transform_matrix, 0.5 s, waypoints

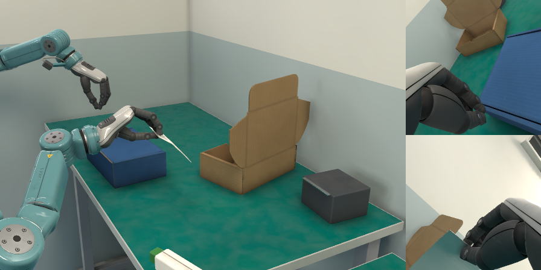R 624 -232 997, 88 -12 -47, 46 -7 88, 0, tips 16 42 124, 22 53 125, 5 53 124. L 620 175 960, 6 -4 -100, -82 57 -7, 0, tips 15 -43 124, 21 -53 125, 4 -50 125. Base. Camera 201 -1166 1374, 48 81 -35, 86 -51 0
right matrix: 0.138 0.463 0.876 0.624 0.990 -0.066 -0.122 -0.232 0.001 0.884 -0.467 0.997; gripper: 0.000; thumb: 0.016 0.042 0.124; index: 0.022 0.053 0.125; middle: 0.005 0.053 0.124
left matrix: -0.568 -0.821 0.059 0.620 -0.823 0.567 -0.042 0.175 0.001 -0.072 -0.997 0.960; gripper: 0.000; thumb: 0.015 -0.043 0.124; index: 0.021 -0.053 0.125; middle: 0.004 -0.050 0.125
base: 0.000 0.000 0.000

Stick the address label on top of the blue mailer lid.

right matrix: 0.040 0.468 0.883 0.619 0.999 -0.020 -0.035 -0.038 0.001 0.884 -0.468 0.978; thumb: 0.018 0.052 0.120; index: 0.021 0.043 0.121; middle: 0.005 0.049 0.123
left matrix: -0.568 -0.821 0.059 0.620 -0.823 0.567 -0.043 0.175 0.002 -0.073 -0.997 0.960; thumb: 0.015 -0.046 0.123; index: 0.021 -0.051 0.124; middle: 0.004 -0.048 0.124
